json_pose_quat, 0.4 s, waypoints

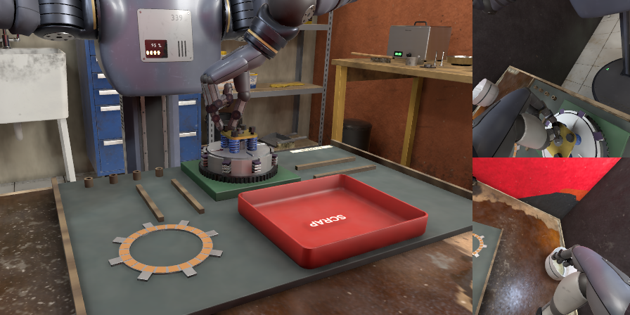R 461 -345 297, 0 0 -100, 92 -39 0, 96, tips 15 -12 123, 21 106 124, 4 106 125, -13 107 122, -28 104 102. L 430 22 108, 0 1 -100, 43 90 1, 0, tips 15 -37 124, 16 -56 126, 7 -44 64, -10 -41 57, -22 -41 51. Camera 1061 -232 268, -87 38 -31, 40 92 2
{"right": {"position": [0.461, -0.345, 0.297], "rotation": [0.000, 0.832, 0.554, 0.001], "gripper": 0.096, "thumb": [0.015, -0.012, 0.123], "index": [0.021, 0.106, 0.124], "middle": [0.004, 0.106, 0.125], "ring": [-0.013, 0.107, 0.122], "little": [-0.028, 0.104, 0.102]}, "left": {"position": [0.430, 0.022, 0.108], "rotation": [0.000, 0.221, 0.975, 0.007], "gripper": 0.000, "thumb": [0.015, -0.037, 0.124], "index": [0.016, -0.056, 0.126], "middle": [0.007, -0.044, 0.064], "ring": [-0.010, -0.041, 0.057], "little": [-0.022, -0.041, 0.051]}}

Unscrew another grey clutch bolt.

{"right": {"position": [0.461, -0.346, 0.297]}, "left": {"position": [0.431, 0.022, 0.108], "rotation": [-0.001, -0.101, 0.995, 0.003], "thumb": [0.017, -0.049, 0.120], "index": [0.018, -0.042, 0.120], "middle": [0.007, -0.045, 0.062], "ring": [-0.010, -0.042, 0.056], "little": [-0.021, -0.042, 0.051]}}
